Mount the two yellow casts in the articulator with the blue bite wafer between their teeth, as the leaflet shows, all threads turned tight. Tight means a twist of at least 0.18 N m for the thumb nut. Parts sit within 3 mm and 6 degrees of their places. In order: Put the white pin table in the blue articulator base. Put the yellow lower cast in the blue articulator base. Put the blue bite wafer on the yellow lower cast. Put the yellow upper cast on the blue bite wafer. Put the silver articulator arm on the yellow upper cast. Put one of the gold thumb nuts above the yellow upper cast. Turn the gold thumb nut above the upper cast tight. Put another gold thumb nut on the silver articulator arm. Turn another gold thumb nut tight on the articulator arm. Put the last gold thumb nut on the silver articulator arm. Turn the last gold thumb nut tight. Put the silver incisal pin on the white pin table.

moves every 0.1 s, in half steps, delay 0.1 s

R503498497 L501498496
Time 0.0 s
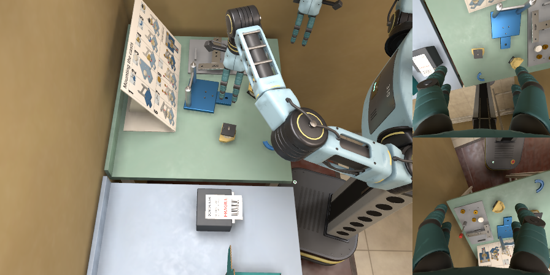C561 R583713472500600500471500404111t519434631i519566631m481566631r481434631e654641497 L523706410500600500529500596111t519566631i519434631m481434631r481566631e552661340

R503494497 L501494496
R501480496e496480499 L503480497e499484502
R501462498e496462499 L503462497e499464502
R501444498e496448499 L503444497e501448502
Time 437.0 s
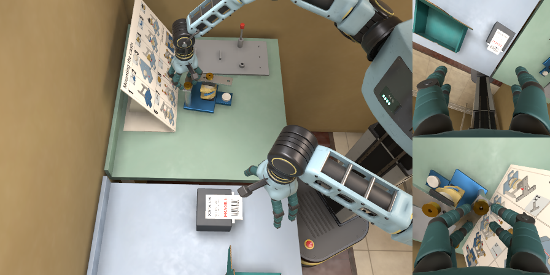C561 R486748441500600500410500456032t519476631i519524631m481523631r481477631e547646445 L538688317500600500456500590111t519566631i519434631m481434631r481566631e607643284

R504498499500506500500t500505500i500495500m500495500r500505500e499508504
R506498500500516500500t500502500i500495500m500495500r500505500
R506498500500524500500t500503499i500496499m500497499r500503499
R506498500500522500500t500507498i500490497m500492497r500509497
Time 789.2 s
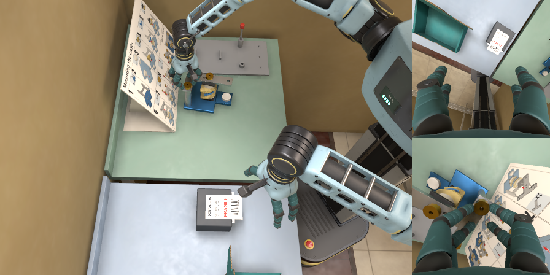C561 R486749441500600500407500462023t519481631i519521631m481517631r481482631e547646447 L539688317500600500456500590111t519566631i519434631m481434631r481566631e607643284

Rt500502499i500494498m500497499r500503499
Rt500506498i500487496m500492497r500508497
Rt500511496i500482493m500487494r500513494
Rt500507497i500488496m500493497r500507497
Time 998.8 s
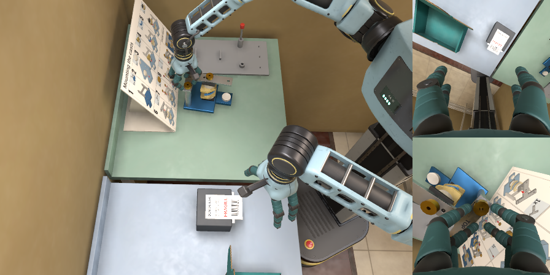C561 R485749441500600500413500450030t519477631i519524631m481514628r481486628e547648449 L539688317500600500456500590111t519566631i519434631m481434631r481566631e607643284

Ri500501500m500507502
Ri500501500m500505501r500495501
hold
hold
R504496499500502500500t500504500i500495500m500496500r500504500
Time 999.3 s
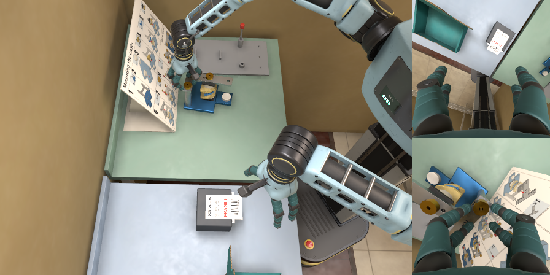C561 R485749441500600500414500450031t519476631i519524631m481523631r481477631e547648449 L539688317500600500456500590111t519566631i519434631m481434631r481566631e607643284

R504496499500506500500
R506498500500516500500t500504500i500495500
R508498500502524501500t500504500i500495500m500496500r500504500
R508498500502522501500t500504501i500499500m500496501r500504501
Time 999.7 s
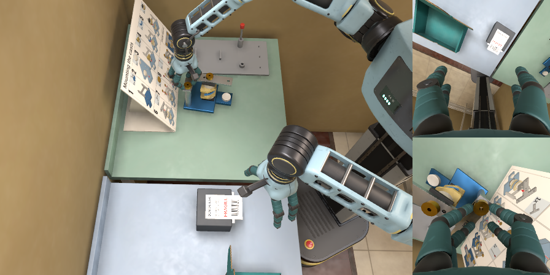C561 R486749441500600500410500457023t519480631i519520631m481519630r481481631e547647448 L539688317500600500456500590111t519566631i519434631m481434631r481566631e607643284

R506496502500514500500t500499501
Rt500501500i500496499m500499500r500501500
Rt500506497i500489496m500494497r500506497
Rt500510496i500483494m500488495r500512495
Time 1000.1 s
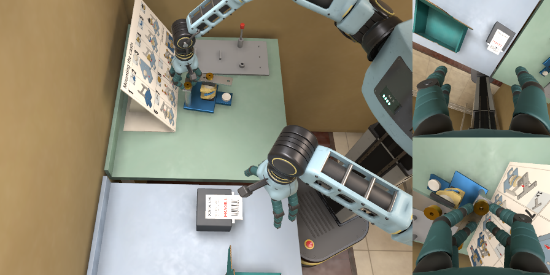C561 R486749441500600500407500462022t519481631i519519631m481515631r481485631e547647448 L539688317500600500456500590111t519566631i519434631m481434631r481566631e607643284

R504498499t500511496i500482493m500487494r500514494
Rt500511496i500482493m500489495
Rm500494497
Rm500495498
Rt500508498i500486496m500497499r500503499
Rt500503500i500495499m500499500r500501500
R502496499499496502500t500499500i500501500m500501500r500499500
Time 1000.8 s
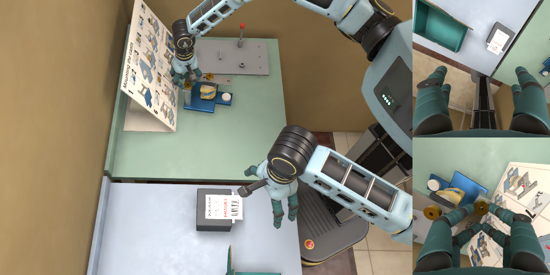C561 R486749441500600500407500462020t519482631i519519631m481507627r481494627e547647448 L538688317500600500456500590111t519566631i519434631m481434631r481566631e608643284

R502498499499490502500t500497500i500503500m500503500r500497500
R501498498500482500500t500495499i500505499m500505500r500495500
R501498496500480500500t500494500i500506500m500511502r500488502
R501498496502480501500t500497500i500504500m500512503r500487503
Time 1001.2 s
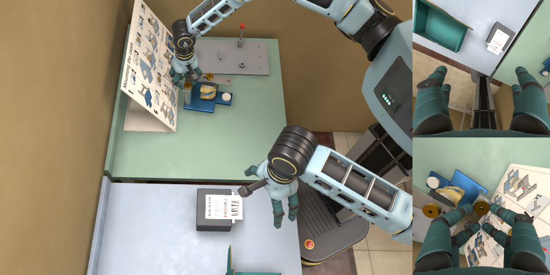C561 R486749441500600500410500456027t519478631i519522631m481510627r481490627e547647448 L539688317500600500456500590111t519566631i519434631m481434631r481566631e607643284

Ri500501500m500511503r500489503
Rr500493502
R502496499500498500500i500499500m500505501r500496501
hold
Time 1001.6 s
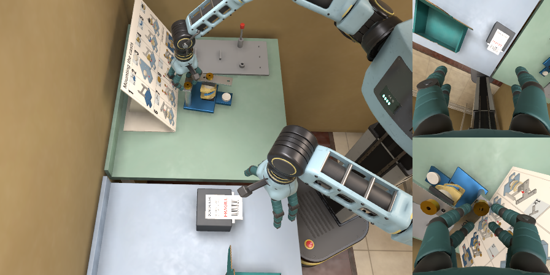C561 R485749441500600501414500450032t519476631i519525631m481522630r481478631e547647448 L539688317500600500456500590111t519566631i519434631m481434631r481566631e607643284

hold
Rr500499500
hold
R504498499t500505500i500495500m500495500r500504500
R504498499500504500500m500491500
R506498502500508500500i500495500m500496500
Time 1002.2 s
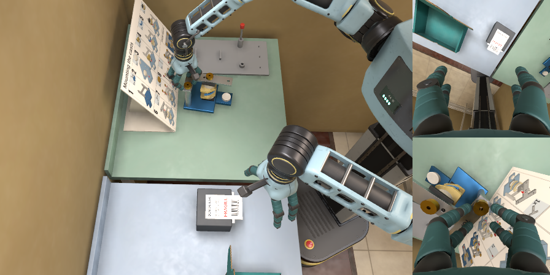C561 R485749441500600500414500449030t519477631i519523631m481523631r481477631e547648448 L538688317500600500456500590111t519566631i519434631m481434631r481566631e607643284

R506498502500516500500t500505500i500495500m500496500r500504500
R508498500500524500500t500499500i500500499m500497500r500504500
R506498500500522500500
R506498500500516500500t500503499i500495498m500498499r500502499
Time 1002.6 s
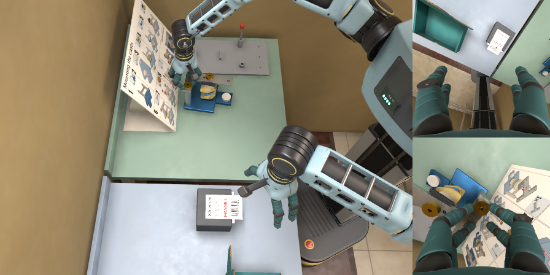C561 R486749441500600500409500459024t519480631i519521631m481516631r481483631e547647448 L539688317500600500456500590111t519566631i519434631m481434631r481566631e607643284

Rt500508498i500488497m500493497r500507497
Rt500512497i500482495m500487495r500513495
Rt500511496i500483494m500488495r500513495
Rt500511496i500482494m500491497
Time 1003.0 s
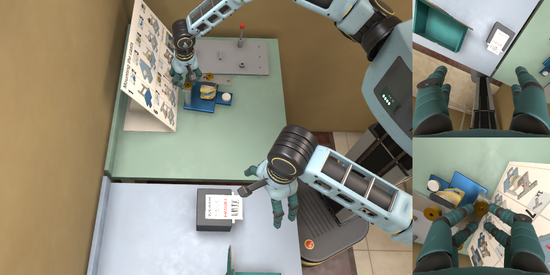C561 R486749441500600500407500463020t519482631i519518631m481508628r481491628e547647448 L538688317500600500456500590111t519566631i519434631m481434631r481566631e607643284

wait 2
R504498499500498500500t500505498i500491497m500498499r500502499
R502498499500494500500t500499500i500500499m500500499r500501500
R502498499500488500500t500498500i500502500m500502500r500498500
R501498498500482500500t500496500i500504500m500504500r500496500e500512506
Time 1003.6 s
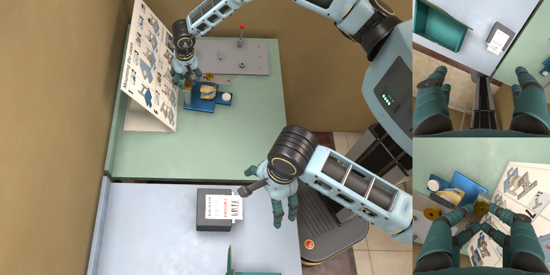C561 R486749441500600500408500461022t519481631i519519631m481507627r481493627e547647448 L539688317500600500456500590111t519566631i519434631m481434631r481566631e607643284

R501498498499480502500t500494500i500505500m500510501r500490501
R501498498499482502500i500506500m500512503r500488503
Rt500498500i500502500m500512503r500489503
Rm500509502r500492502
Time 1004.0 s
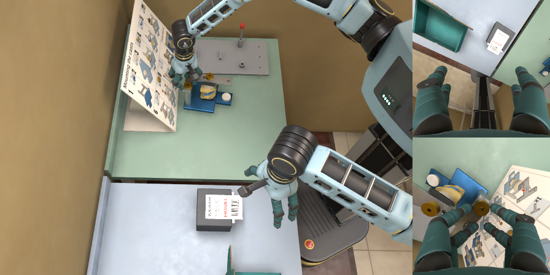C561 R485749441500600500413500452033t519476631i519525631m481516629r481484629e548648449 L539688317500600500456500590111t519566631i519434631m481434631r481566631e607643284

Rm500506501r500495501
Ri500499500m500503501r500496501
Rm500502501
hold
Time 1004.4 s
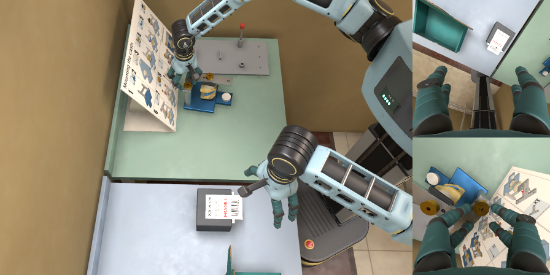C561 R485749441500600500413500451032t519476631i519524631m481523631r481477631e548648449 L539688317500600500456500590111t519566631i519434631m481434631r481566631e607643284

hold
R504496499500502500500t500510500i500495500m500496500r500504500
R504496499500506500500m500495500
R506496500500516500500t500504500r500504500
R506496500502522501500t499499500i500498500m500495500r500504500
R504496499500520500500i500500499m500495500r500504500
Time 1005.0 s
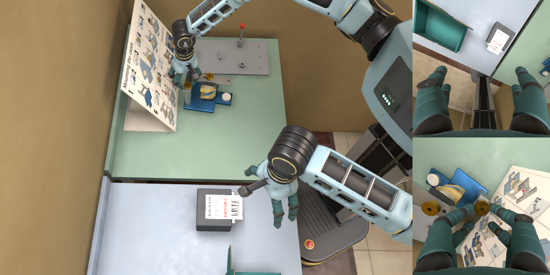C561 R486749441500600500410500456023t519481631i519521631m481519631r481480631e548648449 L539688317500600500456500590111t519566631i519434631m481434631r481566631e607643284

R504498499r500504500
R504498499500504500500t500503499i500496499m500498499r500502499
Rt500508497i500490497m500493497r500507497
Rt500512496i500484495m500487495r500513495
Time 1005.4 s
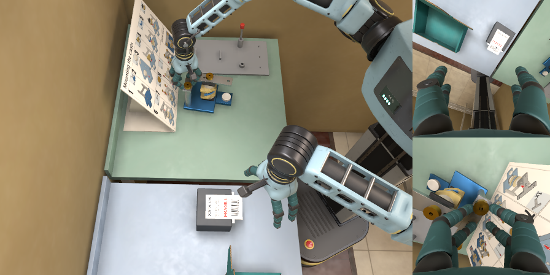C561 R486749441500600500408500462023t518481631i519520630m481515631r481484630e548647449 L538688317500600500456500590111t519566631i519434631m481434631r481566631e607643284

Ri500484495m500487495r500513495
Rt500511496
Rt500508497i500488496m500497498r500503498
R502496499500498500500t500503499i500496499m500501500r500499500
R502496499500494500500t500499500i500501500m500503501r500497501
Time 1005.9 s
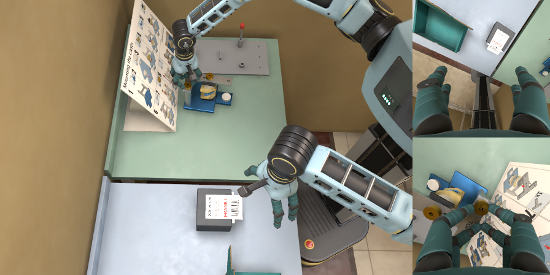C561 R486749441500600500408500462020t518482631i519519630m481506627r481493627e548647449 L539688317500600500456500590111t519566631i519434631m481434631r481566631e607643284

R502498499500488500500t500497500i500504500m500505501r500495501
R501498498500482500500t500495500i500505500m500506501r500494501
R501498498500482500500
R501496498500482500500t500498500i500502500m500508501r500493501
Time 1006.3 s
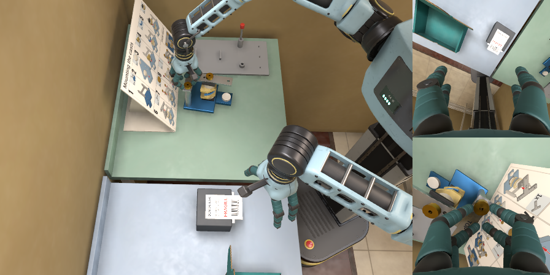C561 R486749441500600500410500456026t518479631i519522631m481510628r481489628e547648449 L539688317500600500456500590111t519566631i519434631m481434631r481566631e607643284

Rm500509502r500492502
Rm500509502r500492502
Rm500507502r500493502
Rt500499500
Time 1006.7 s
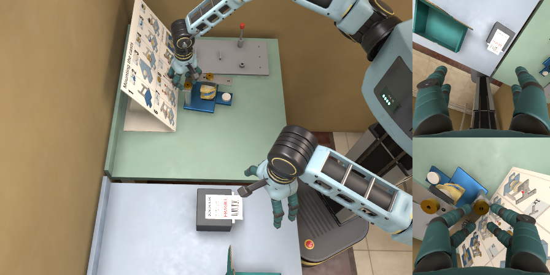C561 R485748441500600500414500449030t518477631i519524631m481520630r481480630e547648449 L539688317500600500456500590111t519566631i519434631m481434631r481566631e607643284

Rm500503501r500497501
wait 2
R504500499500502500500t500509500i500491500m500495500r500504500
R504500499500506500500m500495500
R506500500499516502500t500504500i500496500m500495500r500505500
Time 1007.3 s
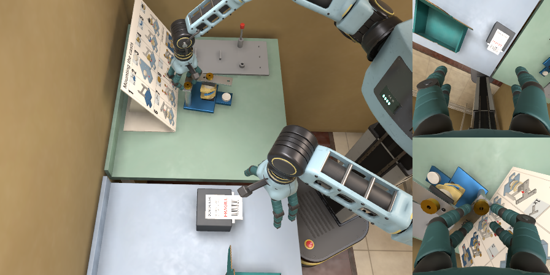C561 R485749441500600500413500450025t518480631i519521631m481522631r481478631e547648449 L539688317500600500456500590111t519566631i519434631m481434631r481566631e607643284

R508498500499524502500t500499500i500502500m500495500r500504500
R506498500500522500500m500495500r500504500
Rt500502499i500496499m500498499r500501499
R504498499502506501500t500507498i500489497m500493497r500507497
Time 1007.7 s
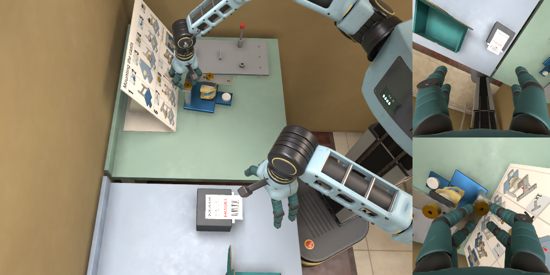C561 R486749441500600500408500460025t518480631i519521631m481516631r481483631e547648449 L539688317500600500456500590111t519566631i519434631m481434631r481566631e607643284

Rt500511497i500483495m500488495r500512495
Rt500512496i500483494m500487494r500513495
R504496499500500500500i500483494m500490496
Rm500495498
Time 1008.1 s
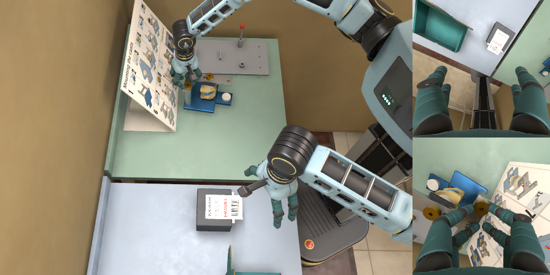C561 R486749441500600500408500462020t518482631i519519631m481506627r481493627e547647449 L539688317500600500456500590111t519566631i519434631m481434631r481566631e607643284

hold
hold
R503498497500498500500t500506498i500491497m500498499r500502499
R503498497500494500500t500501500i500500499m500500499r500500499
R502496499500488500500t500498500i500502500m500502500r500498500
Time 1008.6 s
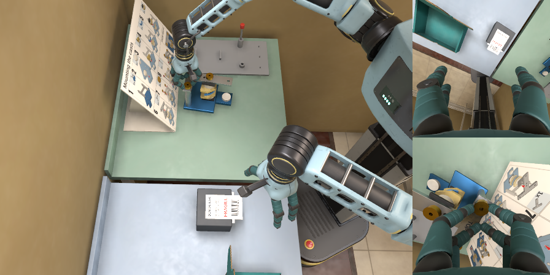C561 R486749441500600500408500461020t518482631i519519631m481506627r481493627e547647449 L539688317500600500456500590111t519566631i519434631m481434631r481566631e608643284

R501496498500482500500t500496500i500504500m500504500r500496500
R501498498500482500500t500494500i500505500m500510502r500491502
R501498498500482500500t500494500i500505500m500513503r500489503
Rt500498500i500502500m500512503r500489503
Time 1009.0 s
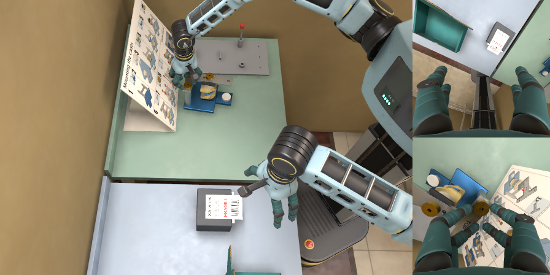C561 R485749441500600500412500452031t518476631i519524631m481514628r481486628e547648449 L538688317500600500456500590111t519566631i519434631m481434631r481566631e607643284

Rm500509503r500492503
Ri500499500r500494502
Rm500503501
Rm500502500
hold
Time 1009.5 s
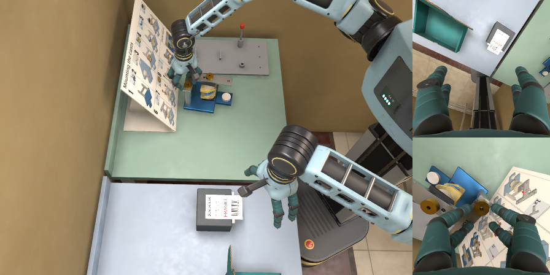C561 R485749441500600500414500450032t518476631i519524631m481523631r481477631e547648449 L539688317500600500456500590111t519566631i519434631m481434631r481566631e607643284

Rm500501500
Rt500504500i500495500m500496500r500505500
R504498499500502500500
R504496499500506500500t500504500
R506496500500516500500t500504500i500495500m500496500r500505500
R508496500499524502500t500504500i500501500m500496500r500505500
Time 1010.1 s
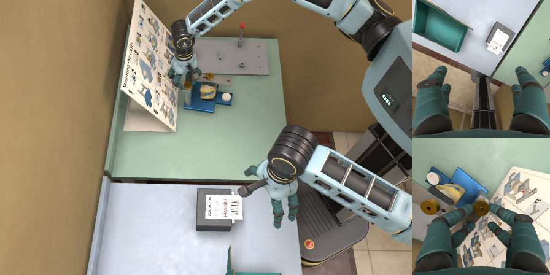C561 R485749441500600500413500451024t518480631i519521631m481520631r481481631e547648449 L538688317500600500456500590111t519566631i519434631m481434631r481566631e607643284

R506498500499522502500t500499500i500501500m500496500
Rt500502500i500496499m500498500
R504498499500506500500t500506498i500489497m500493498r500507497
Rt500510496i500483494m500488495r500512494
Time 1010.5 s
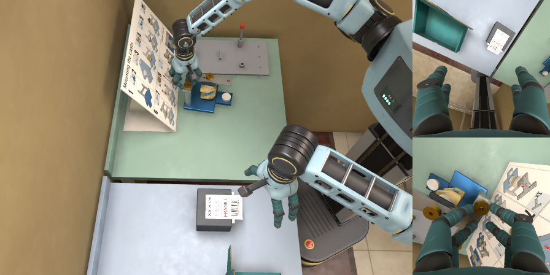C561 R486749441500600500408500462022t518481631i519519631m481515630r481486631e547647449 L539688317500600500456500590111t519566631i519434631m481434631r481566631e607643284

Rt500511496i500483494m500487495r500513494
Rt500511496i500482493m500490495r500510495
Ri500483494m500494498r500506498
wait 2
R503496497500498500500t500506499i500491498m500497499r500502499
R503496497500494500500t500501500i500501500m500500499r500500499
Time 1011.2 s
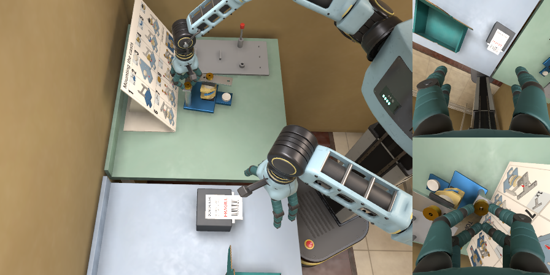C561 R486749441500600500407500462020t518482630i519518631m481507628r481495627e548647449 L538688317500600500456500590111t519566631i519434631m481434631r481566631e608643284

R503496497500488500500t500498500i500502500m500502500r500498500
R501498498502484501500t500496500i500504500m500504500r500496500
R501498498502482501500t500494499i500505499m500510501r500489501
R501498498500482500500t500495500i500505500m500512502r500487503
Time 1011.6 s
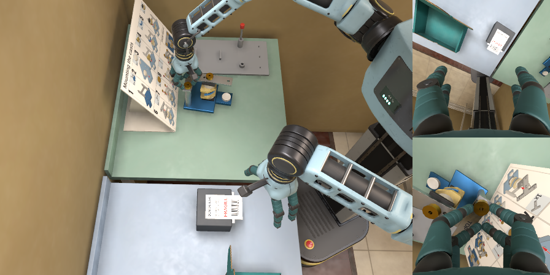C561 R486749441500600500410500456026t518479631i519521631m481510628r481492627e547647448 L539688317500600500456500590111t519566631i519434631m481434631r481566631e607643284

R502496499500486500500t500498500i500502500m500511503r500488503
Rm500508502r500491502
Ri500499500r500494501
Rm500503501r500497501
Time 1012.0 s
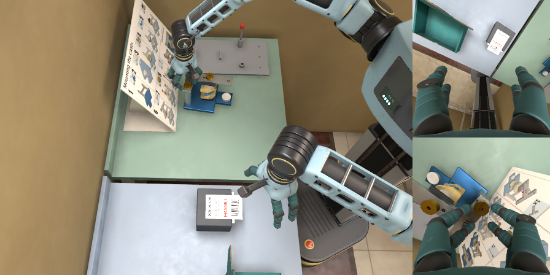C561 R485749441500600500414500449032t518476631i519524631m481521630r481479630e547648449 L539688317500600500456500590111t519566631i519434631m481434631r481566631e607643284

Rr500498501
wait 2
R504498499500504500500t500510500i500495500m500495500r500504500
R504500499500508500500r500505500
R506500500500516500500t500504500i500495500m500495500
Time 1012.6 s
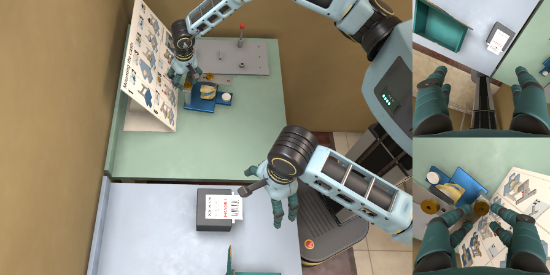C561 R485749441500600500413500450026t518480631i519522631m481522631r481478631e547648449 L539688317500600500456500590111t519566631i519434631m481434631r481566631e607643284

R506498500500524500500t500499500i500501500m500495500r500505500
R506498500500522500500i500501500m500495500r500505500
R504498501500514500500t500501500i500498500m500499500r500501500
Rt500506498i500491498m500494498r500505498
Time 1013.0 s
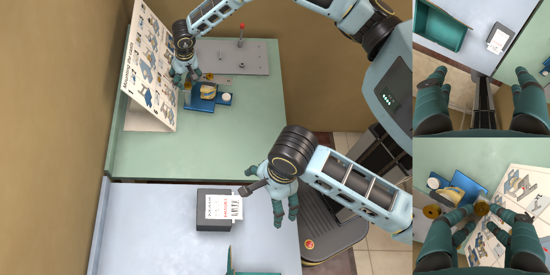C561 R486749441500600500408500460025t518480631i519522631m481517631r481483631e547647448 L539688317500600500456500590111t519566631i519434631m481434631r481566631e607643284

Rt500510497i500485496m500489496r500510496
R504498499t500512496i500483494m500486494r500514494
hold
Rt500512496i500483494m500493497
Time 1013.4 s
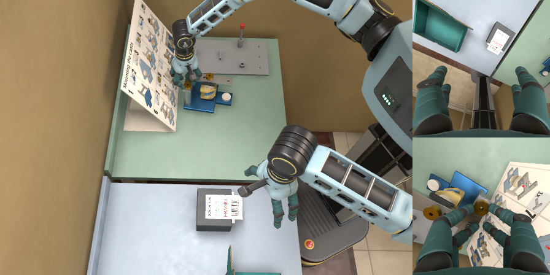C561 R486749441500600500407500462020t518482631i519519631m481508628r481491628e547647448 L539688317500600500456500590111t519566631i519434631m481434631r481566631e607643284

Rr500505498
hold
Rt500509497i500487495m500496498r500504498
Rt500503499i500496498m500499499r500501499
R502496499500496500500t500499500i500501500m500501500r500499500
R501496498500490500500t500497500i500503500m500503500r500497500
R501498498500482500500t500495500i500505500m500505500r500495500
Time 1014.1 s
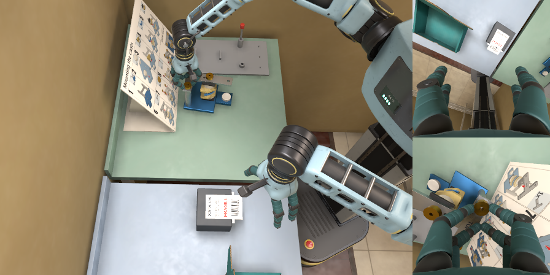C561 R486749441500600500408500461022t518481631i519520631m481507627r481492627e547647448 L539688317500600500456500590111t519566631i519434631m481434631r481566631e607643284

R501498498499480502500t500494500i500506500m500512502r500489502
R501498498499480502500i500503500m500513503r500488503
Rt500498500m500512503r500490503
Ri500499500r500493502
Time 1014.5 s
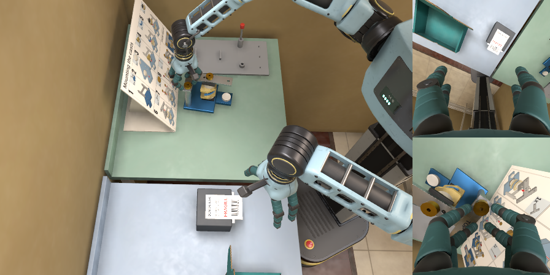C561 R485749441500600500413500451033t518475631i519525631m481517629r481482629e547648449 L538688317500600500456500590111t519566631i519434631m481434631r481566631e607643284

Rt500501500m500505501
Rr500497501
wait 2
R504496499502502501500t500505500i500495500m500496500r500504500
R504496499502506501500
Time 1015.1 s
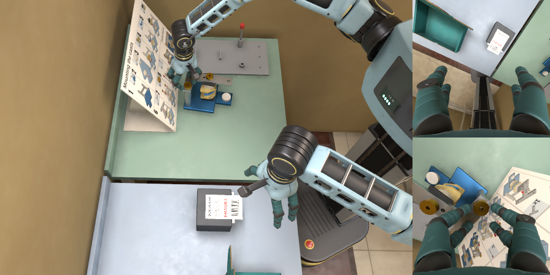C561 R485749441500600500414500450032t518476631i519524631m481523631r481477631e547648449 L539688317500600500456500590111t519566631i519434631m481434631r481566631e607643284

R506496500500516500500t500505500i500495500
R508498500500524500500t500505500i500495500m500496500r500504500
R508498500500522500500t501500500i500499500m500496501r500504501
R506498500500516500500t500499500
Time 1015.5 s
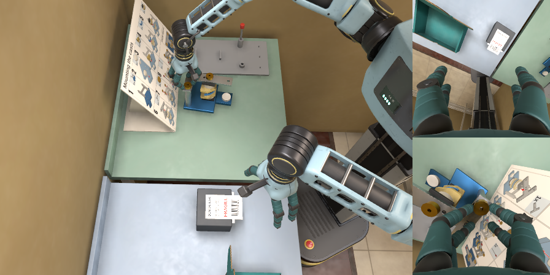C561 R486749441500600500409500458022t518481631i519520632m481519631r481481631e547647448 L539688317500600500456500590111t519566631i519434631m481434631r481566631e607643284

Rt500502499i500497499m500499500r500501500
Rt500507498i500491497m500495497r500506497
Rt500511497i500485495m500489495r500511495
Rt500512496i500482493m500486494r500514494
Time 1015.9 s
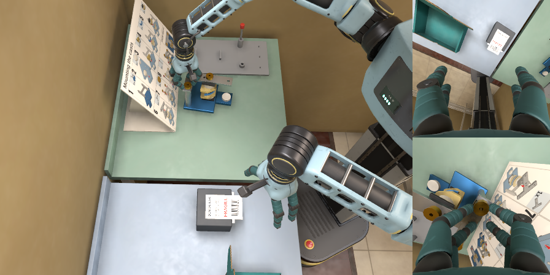C561 R486749441500600500407500463022t518481631i519519631m481516631r481484631e547647448 L538688317500600500456500590111t519566631i519434631m481434631r481566631e607643284

hold
Rt500511496i500482493
hold
Rt500509497i500486495m500497499r500503499
R502496499500498500500t500503499i500495499m500499500r500501500
R502496499500496500500t500499500i500501500m500501500r500499500
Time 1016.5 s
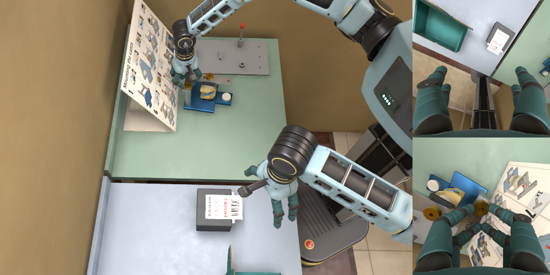C561 R486749441500600500407500463020t519482631i519519631m481507627r481493627e547647448 L539688317500600500456500590111t519566631i519434631m481434631r481566631e607643284

R502496499500488500500t500497500i500503500m500503500r500497500
R501498498500482500500t500495500i500505500m500505500r500495500
R501498498500480500500t500494500i500506500m500511502r500489502e500512506
R501498496500482500500t500496500i500504500m500512503r500488503
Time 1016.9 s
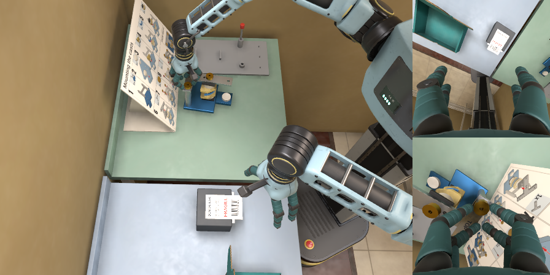C561 R486749441500600500411500455029t519477631i519523631m481512627r481489628e547648448 L539688317500600500456500590111t519566631i519434631m481434631r481566631e607643284

Rt500499500i500501500m500511503r500489503
Rr500492502
Rm500505501
Rm500503501r500497501
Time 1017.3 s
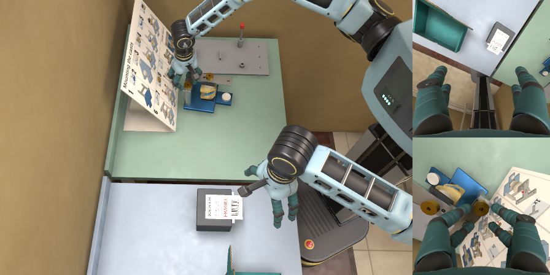C561 R485749441500600500413500450032t519476631i519525631m481521630r481479630e547648449 L539688317500600500456500590111t519566631i519434631m481434631r481566631e607643284

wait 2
R504498501500502500500t500505500i500494500m500496500r500505500
R504498501500506500500r500505500
R506498502500516500500t500505500m500495500r500505500
R508496500500524500500t500505500i500494500m500496500r500505500
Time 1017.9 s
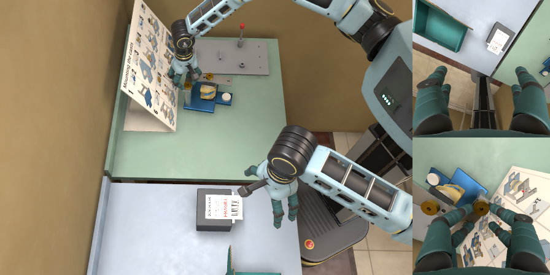C561 R485749441500600500411500454024t519480631i519520631m481520631r481481631e547648449 L539688317500600500456500590111t519566631i519434631m481434631r481566631e607643284

R506496500499520502500t500499500i500499499m500496500r500505500
Rt500499500m500496500
R504498499t500505498i500492497m500495498r500505498
Rt500510497i500486495m500490496r500510496
